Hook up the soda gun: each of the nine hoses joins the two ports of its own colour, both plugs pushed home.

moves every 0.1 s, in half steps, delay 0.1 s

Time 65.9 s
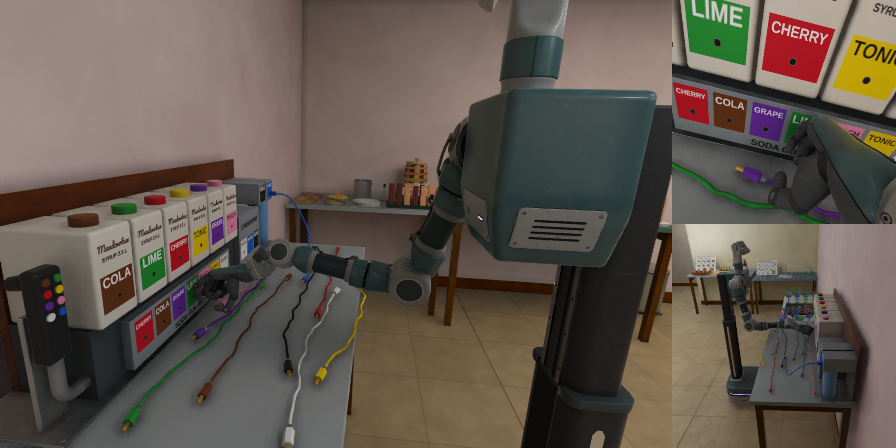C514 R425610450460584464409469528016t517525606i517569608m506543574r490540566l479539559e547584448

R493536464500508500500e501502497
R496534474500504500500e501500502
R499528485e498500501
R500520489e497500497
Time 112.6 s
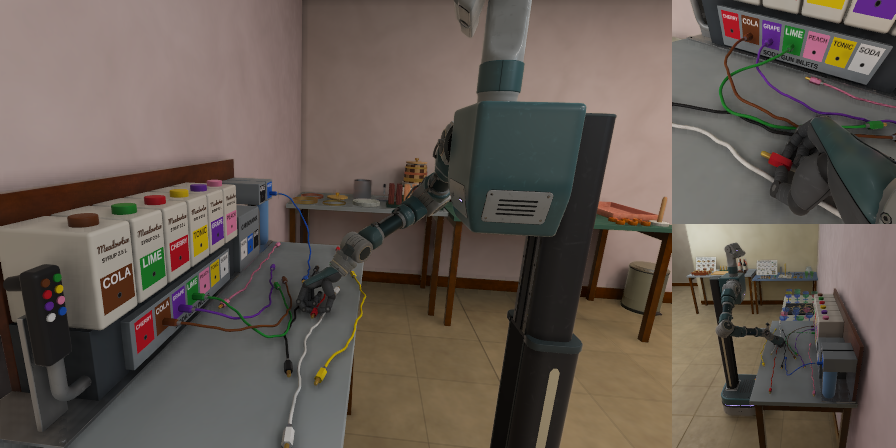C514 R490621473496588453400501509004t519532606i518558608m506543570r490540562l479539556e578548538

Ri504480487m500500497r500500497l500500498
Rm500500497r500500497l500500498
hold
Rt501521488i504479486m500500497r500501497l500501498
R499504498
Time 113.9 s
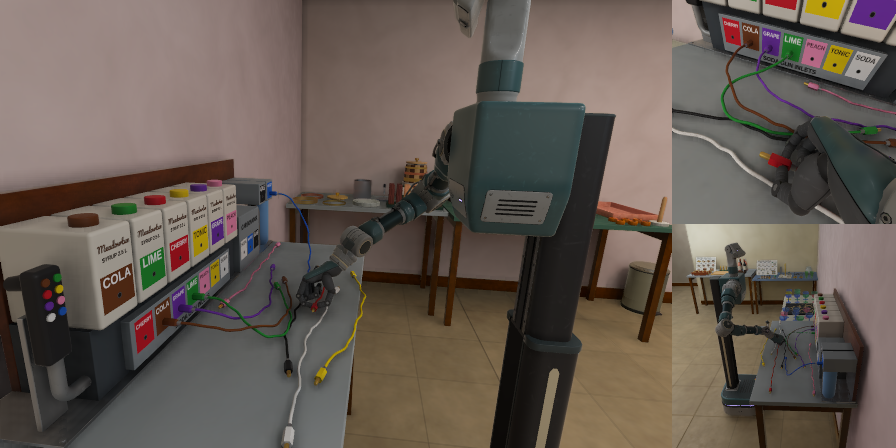C514 R489617473496588453400501509004t517532607i519558609m506545563r490542556l478542551e578546539

R502498499
R502500499502500499500t502516491i503484490r500501500
R501514497508500499500t501506497i501494497
R499526496515498499500t500499500i500501500r500499500
R500524496515498499500t500498500r500499500
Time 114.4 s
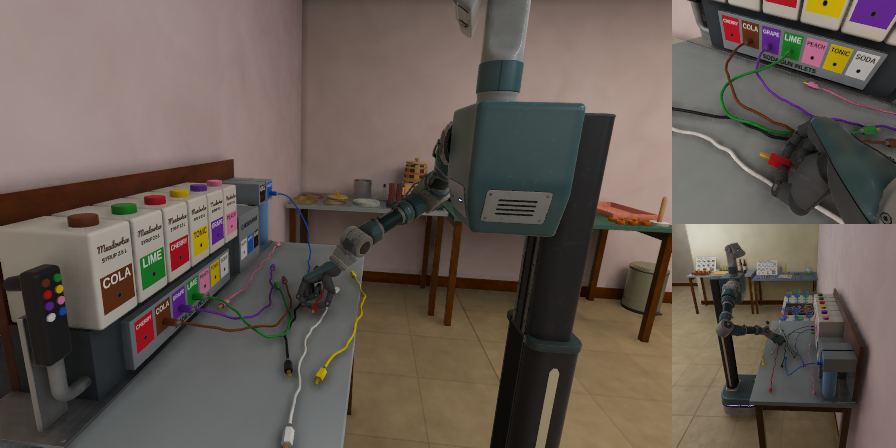C514 R489619473497590457400501509004t518532607i519558609m506545563r490543556l478542551e578548537

R501514497511498500500t500497500i500502499
R504510499506500500500t500497500i500503500
Rt499494501i499507500m500500502r500500501l500499501
Rt498492502i498510500m500499506r500498503
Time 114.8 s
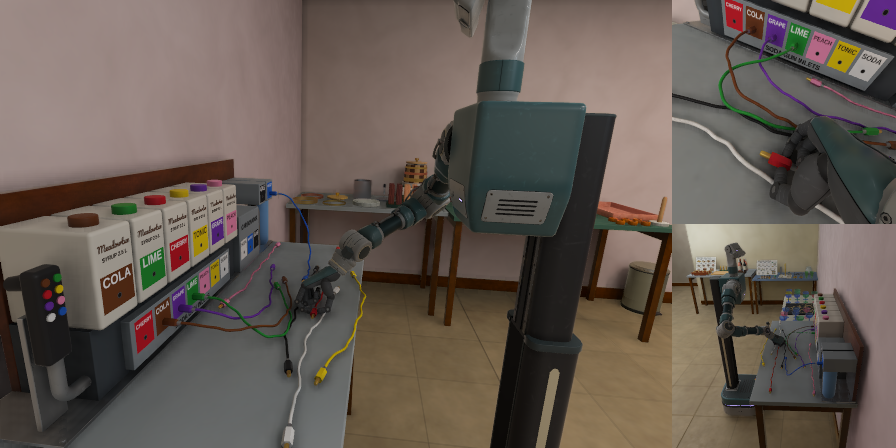C514 R489621473497593463400500508008t518530606i519561608m506545563r490542556l478542551e578550536

Rt498492501i499506500m500498507r500499506l501498505
Rt498494500m500499507r500499504l501499503
Rt498496500i500499499m500500505r500500503l501499505
Rt499499501i500497500m500501504r500500505l501499505
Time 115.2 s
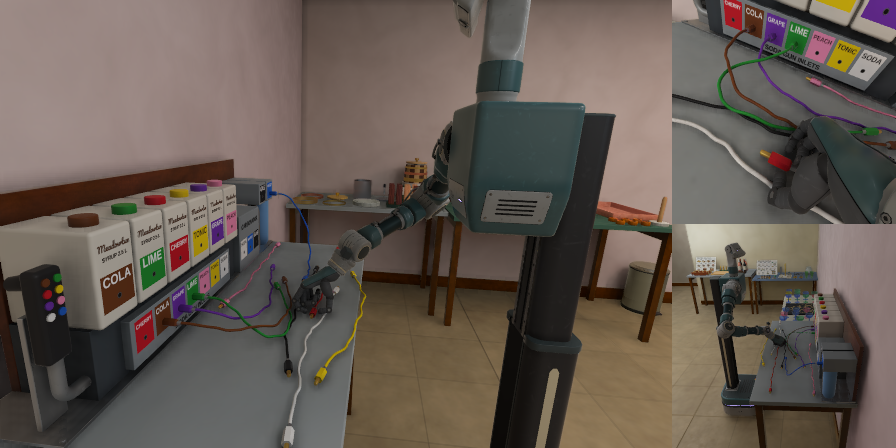C514 R489621473498593463400501508016t518525606i517569608m506543571r490540561l478540555e577550536

R507506497t499502501i500495500
R510508498t500503501i501495500l500500502
Rt500503501i501495500
R506506498t500503501i501495500
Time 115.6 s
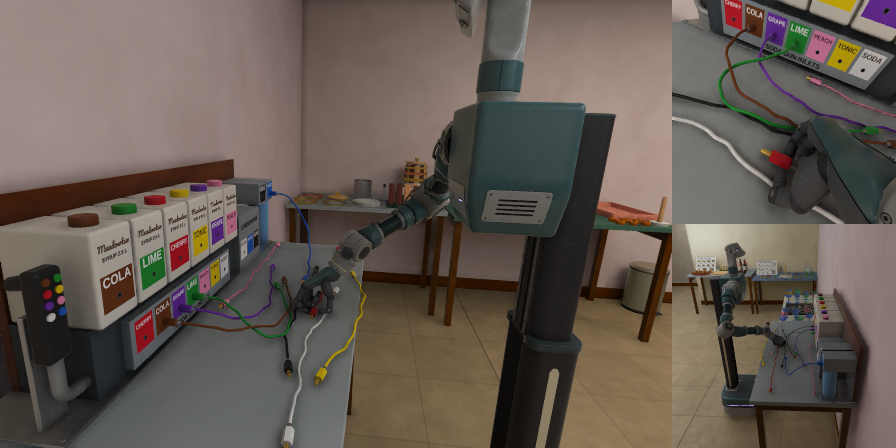C514 R490622473498593463400501508011t518528606i518564608m506544574r490540566l479539560e578550536

Ri500495500
Rt499503500i500495500
Rt499502499i500496498
Rt500512495i502489494m500500498r500500498l500500498
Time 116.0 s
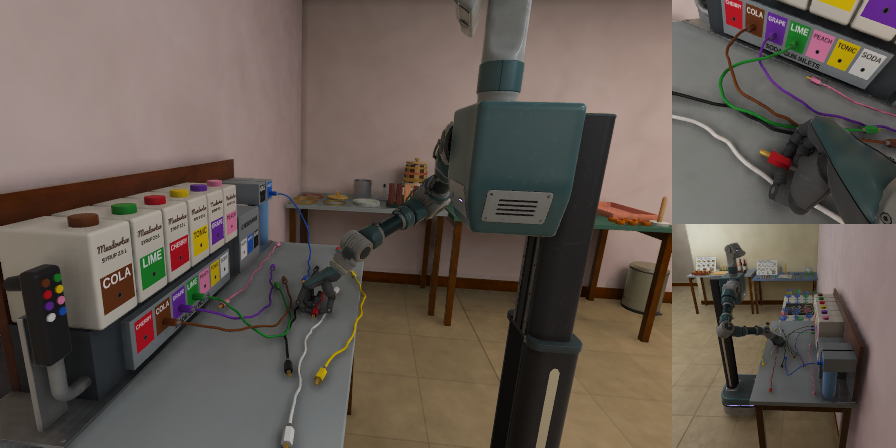C514 R490621473498593463400501508007t518529607i518559608m506544574r490540566l479539560e578550536

Rt501519491i504483489m500500497r500500497l501500497
Rt501521489i504482488m500500497r500500497
Ri504482489m500500497r500500497l501501497
Rt502520489m500500497r500500497
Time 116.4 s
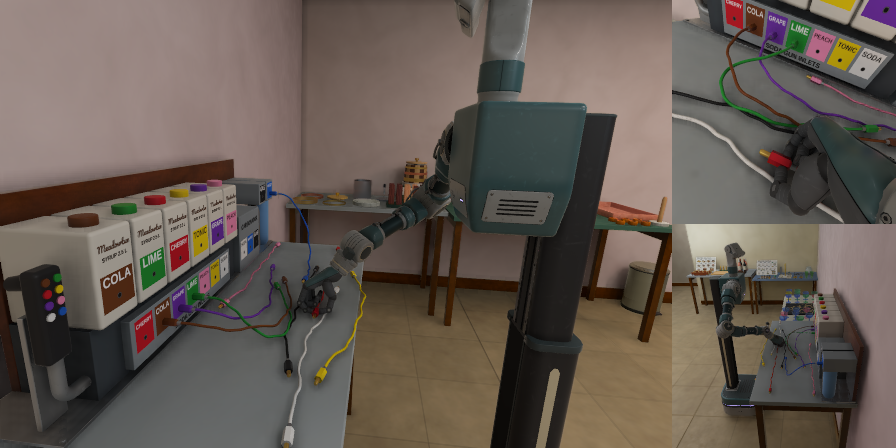C514 R490622473498593463400501508003t519532606i519557607m506544570r490540563l479540556e578550536

Rt502520489m500500497r500500497l500500498
Rt501520488i504481488m500500497r500500497l500500498
hold
Rt501520488m500500497r500501497l500501498
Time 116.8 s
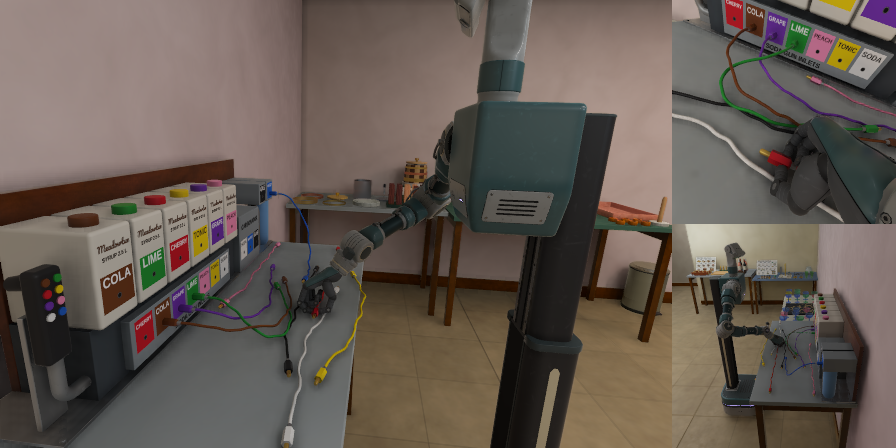C514 R490622473498593463400501508003t519533606i519557607m506544567r490540559l479540554e578550536

R499502498
R499492498
R499476496i504480487m500501498r500501499l500501499
R493454494501504502500t502519489i504481488
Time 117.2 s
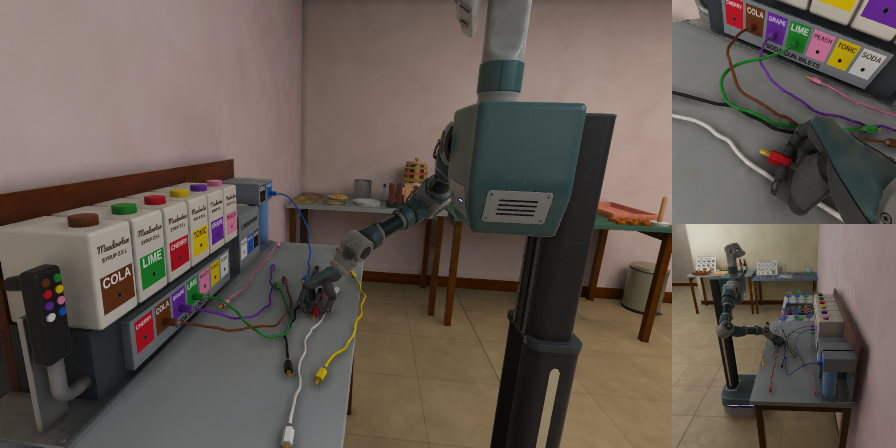C514 R490620473498593463400501508002t518533606i519558608m506544565r490541557l478541552e578549537

R488438490501512502500t501514492i503485492m500501498r500501499l500501498
R476442481500522500500t501510495i502489495m500501498r500501498
R465452475498532501500t500509495
R459458471499536503500r499501499e475556462
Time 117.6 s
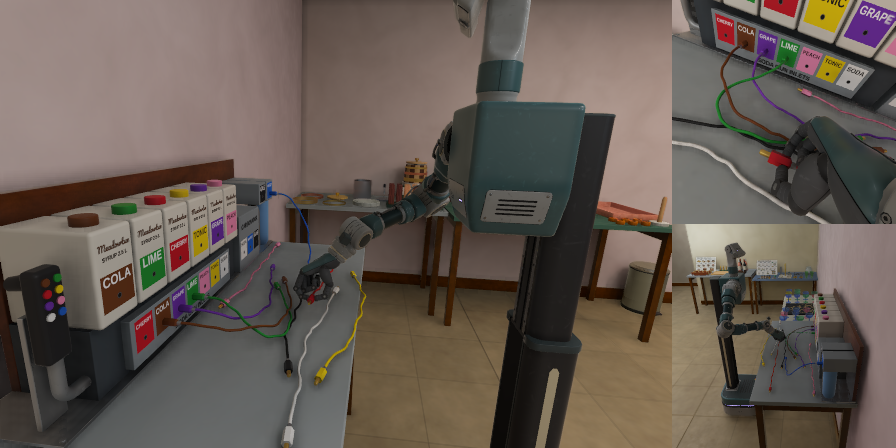C514 R485609471493593463402501520004t518533607i519558608m506545562r490542555l478542550e576553534

R459462471501536502500m500500501
R459462471501536502500l500500501
R459462471498536501500r500501501
R459460471498538501500t502510494
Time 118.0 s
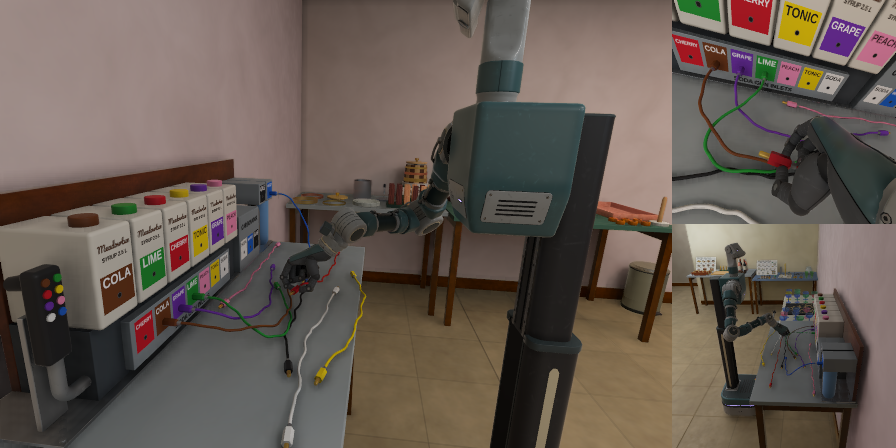C514 R474599464481592466413500549004t517533607i519558608m506545562r490543555l478542551e567567523

R459462471501538502500
R458462469501536502500t502511494i502488494
R459464471500534500500t501510494i501489494
R467468474500530500500
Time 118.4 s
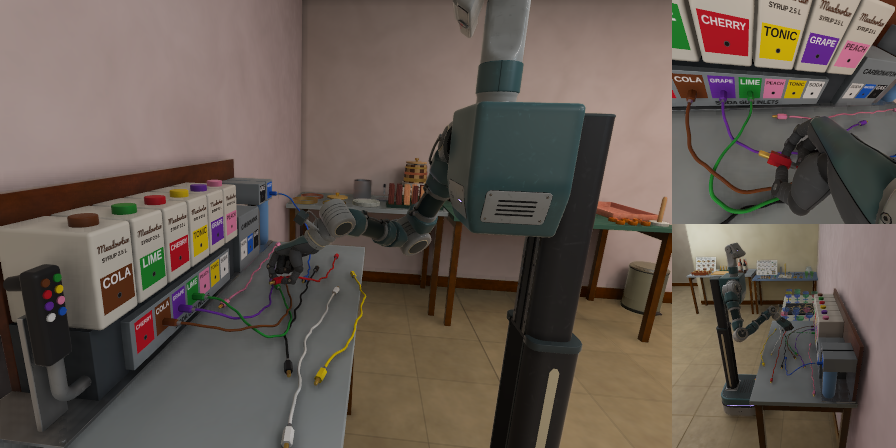C514 R465592459473592472427500569004t517533607i522557608m506545563r490543556l478542551e553576506

R474474478501526502500
R481480484501520502500t502510495
R487486488500512500500e473498480
R493492494500506500500
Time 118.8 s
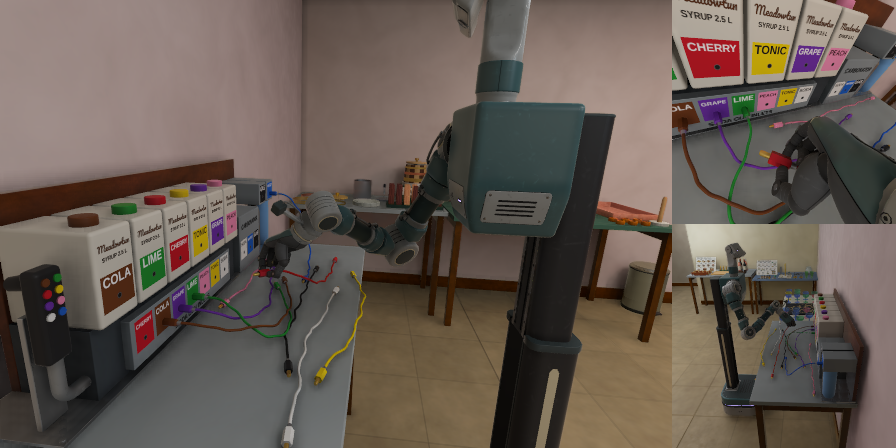C514 R459587455468592477441499581004t517533607i518558608m506545563r490543556l478542551e545577498

hold
hold
hold
hold
hold
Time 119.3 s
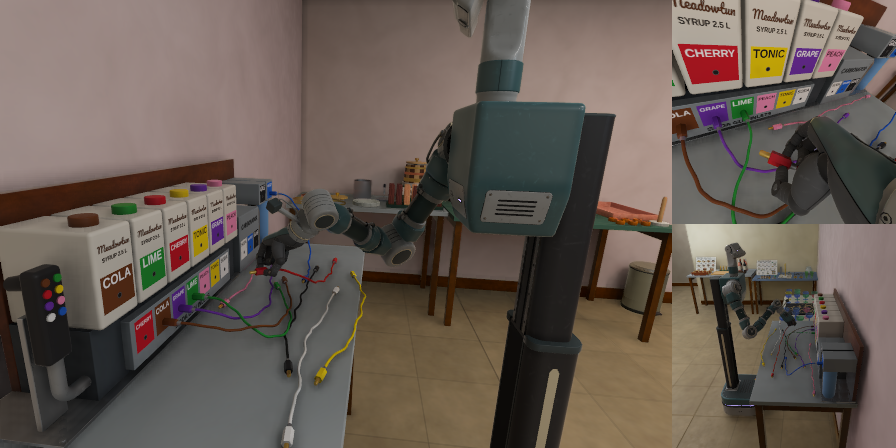C514 R459586455467592477442499581004t517533607i518558608m506545563r490543556l478542551e544577497

R502500499
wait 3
B500504500
B500514500
B500527500
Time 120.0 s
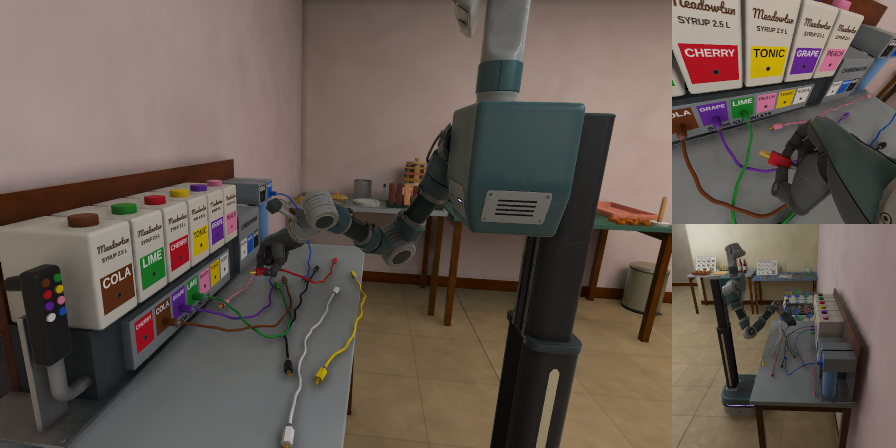C514 R458586454467592477442500581004t517533607i518558608m506545563r490543556l478542551e544577495

B500541499
B499551499
B499557500
B499558500
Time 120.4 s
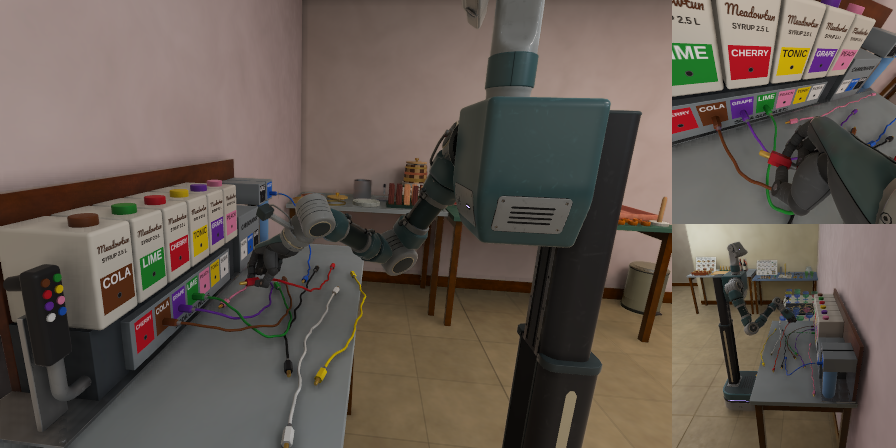C514 R456586432467592478442499581004t517533607i518558608m506545563r490543556l478542551e542577474

B500555499
B500549499
B500540500
B499528500
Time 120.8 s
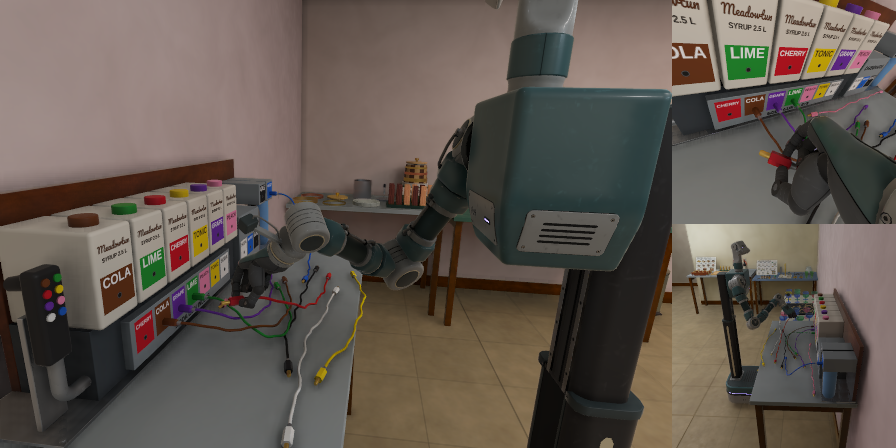C514 R453586410467592478442499582004t517533607i518558608m506545563r490543556l478542551e540577453

B499513500
hold
R502500506
hold
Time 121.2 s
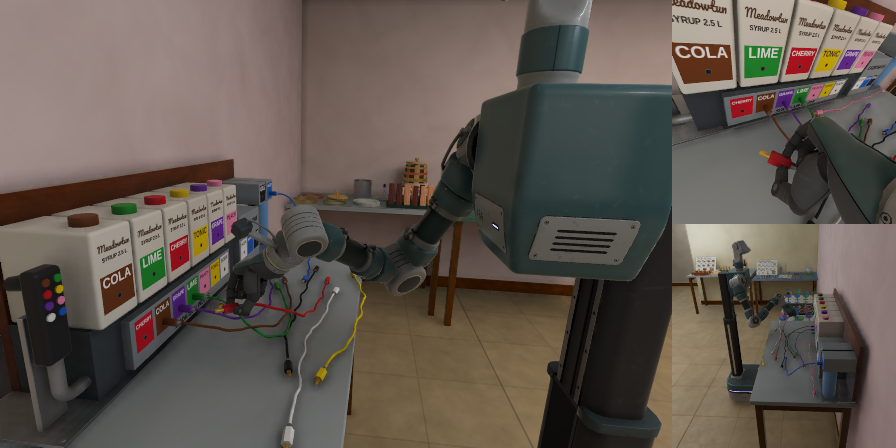C514 R454587408467592478442499582004t518533607i518558608m506545563r490543556l478542551e539577450

hold
hold
hold
hold
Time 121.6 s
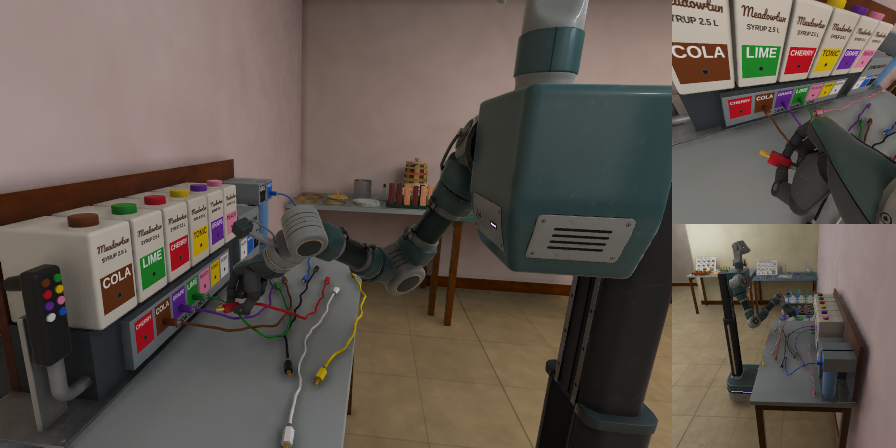C514 R453586407467592478442499582004t518533607i518558608m506545563r490543556l478542551e539577450

hold
hold
R501500497
R493504498500508500500
R484508502500516500500t503511494i502490495
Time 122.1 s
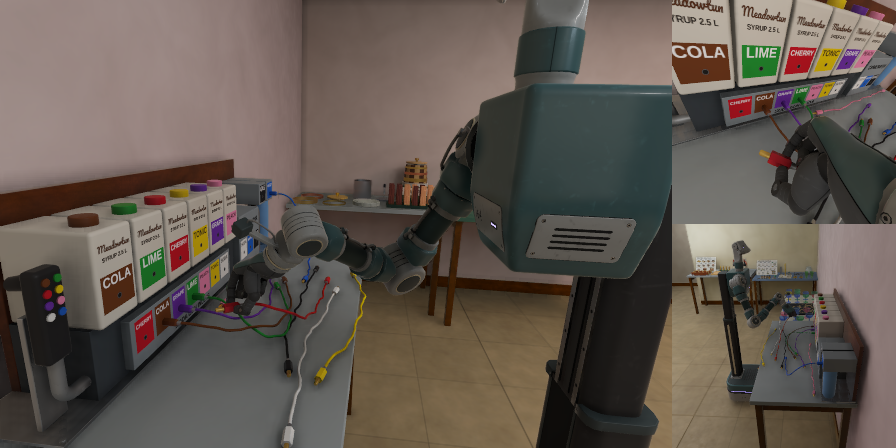C514 R453587408467592478443499582004t518533607i518558608m506545563r490543556l478542551e539577449

R472512504501524502500
R466516507499532503500
R464520505499534503500
R462518506501534502500
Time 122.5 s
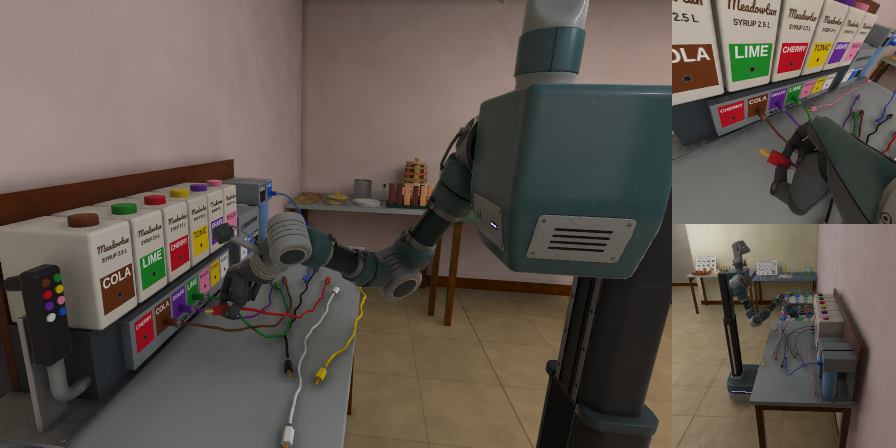C514 R445591410462591485463500593004t519532607i518558608m506545563r490543556l478542551e534578440

R462518508500534500500
R462518508498534501500t501511494
R462518506499534503500e464488462
R459520505501532502500
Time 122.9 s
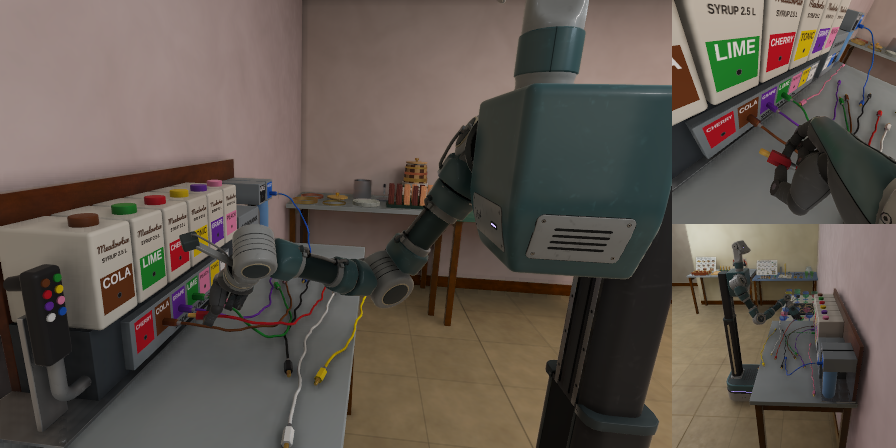C514 R437594412459591493485500599004t519532607i518558608m506545563r490543556l478542551e526576431

R453528501501530502500
R445538496501526502500i502489494
R445540491501518502500t501514492i502487493
R455538489500510500500t502516491i503485492
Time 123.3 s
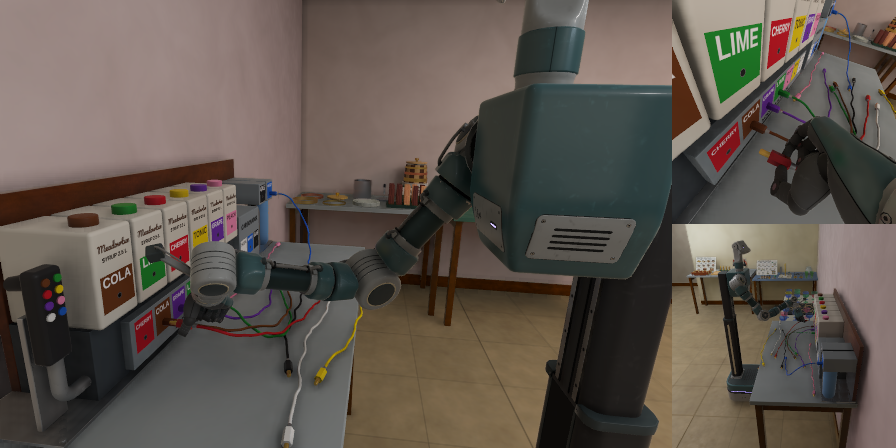C514 R424603412458591503507500600004t518533607i521558608m506545563r490543556l478542551e517571421

R468528489498504501500t502518489i501483489
R477518492t504519488i499481487e476478492
R490508495t504521487i503480486e484484502
R497502499500502500500t504517490i503483490r500500499e492492501
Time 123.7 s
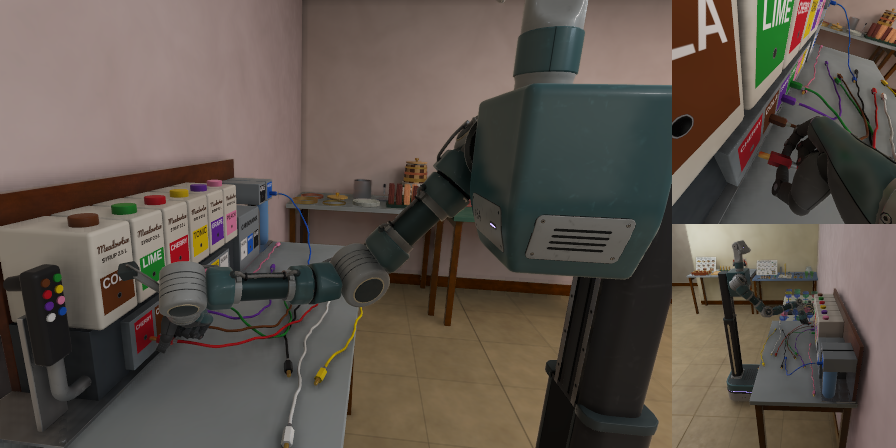C514 R418608411458591504509500600003t518533606i519557608m506545563r490543556l478542551e512567418

Rt503514492i503486492
Rt502509495i502490495m500500499l501500499
hold
hold
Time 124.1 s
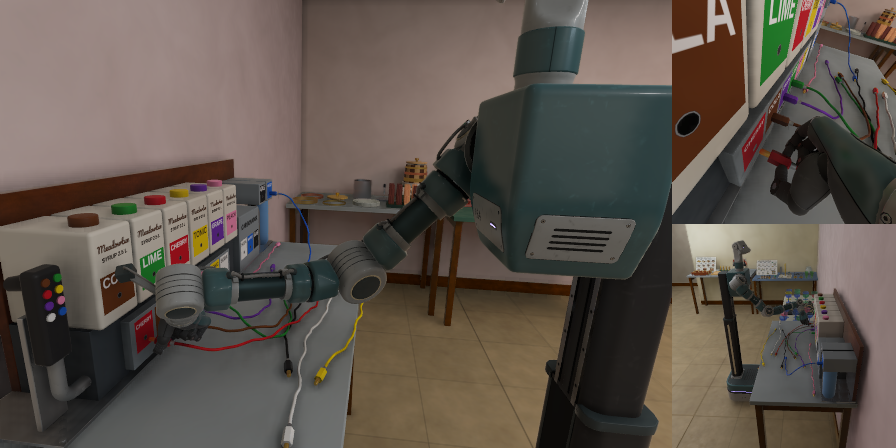C514 R418608411458591504510501599004t519533607i518558608m506545562r490543555l478542550e512567418

R502496499m500500501
hold
hold
hold
